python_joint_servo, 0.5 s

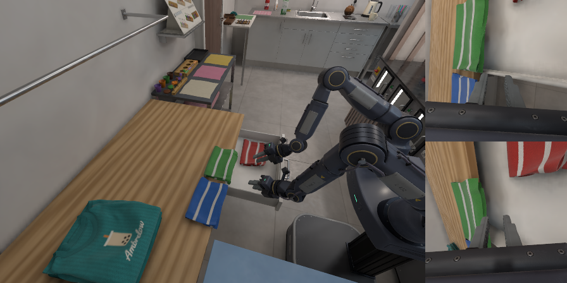R joints 0 64 8 105 27 -44 -130, 593 -104 859, 76 3 -65, -65 -1 -76, 23. L joints -15 65 -16 105 -16 -38 104, 588 65 856, 72 -33 -61, -65 0 -76, 27. Torso joints 584. Base. Camera 623 625 1650, 21 -69 -69, -96 -29 0
right.servo_j([-0.005, 1.109, 0.135, 1.838, 0.480, -0.767, -2.261])
right.gripper.move(0.023)
left.servo_j([-0.259, 1.134, -0.279, 1.831, -0.285, -0.655, 1.815])
left.gripper.move(0.027)
torso.move(0.584)
base.move(0.000, 0.000, 0.000)

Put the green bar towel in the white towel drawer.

right.servo_j([0.176, 1.142, 0.191, 1.857, 0.076, -0.836, -2.118])
right.gripper.move(0.088)
left.servo_j([-0.465, 1.255, -0.367, 1.808, 0.113, -0.788, 1.694])
left.gripper.move(0.088)
